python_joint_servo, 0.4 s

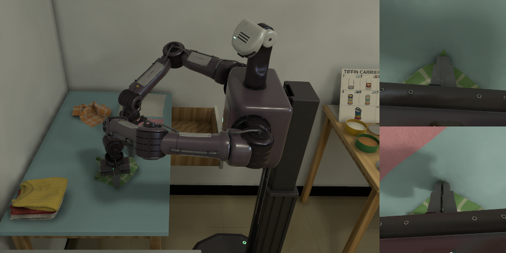R joints 97 33 -118 90 -65 6 85, 512 -175 873, 1 0 -100, -88 47 -1, 2. L joints 94 5 -117 68 -67 13 77, 543 18 873, 1 0 -100, 98 21 1, 0. Torso joints 748. Base. Camera 282 1024 1868, -2 -82 -57, -100 -1 4
right.servo_j([1.699, 0.570, -2.062, 1.574, -1.143, 0.097, 1.488])
right.gripper.move(0.002)
left.servo_j([1.643, 0.081, -2.034, 1.188, -1.161, 0.224, 1.352])
left.gripper.move(0.000)
torso.move(0.748)
base.move(0.000, 0.000, 0.000)

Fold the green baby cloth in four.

right.servo_j([1.771, 0.585, -2.063, 1.621, -1.179, 0.139, 1.511])
right.gripper.move(0.000)
left.servo_j([1.702, 0.099, -2.012, 1.236, -1.198, 0.252, 1.369])
torso.move(0.747)
